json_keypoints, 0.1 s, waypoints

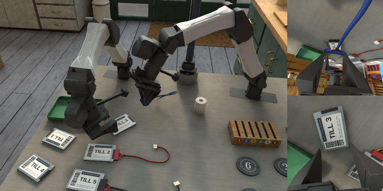R 423 -232 34, -19 14 -97, 61 79 -1, 75. L 317 -125 90, 32 -40 -86, 80 60 3, 45. Camera 1034 53 687, -76 -20 -62, -25 97 0
{"right": {"points": [445.0, -248.3, 150.6, 393.4, -269.5, 34.2, 451.6, -194.4, 33.6]}, "left": {"points": [278.0, -77.7, 193.5, 342.6, -105.8, 91.1, 290.6, -144.4, 89.4]}}

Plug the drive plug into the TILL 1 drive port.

{"right": {"points": [464.6, -255.3, 191.2, 411.8, -284.5, 77.1, 482.2, -221.5, 67.9]}, "left": {"points": [314.5, -55.1, 203.0, 358.0, -100.3, 97.1, 306.2, -118.3, 97.7]}}
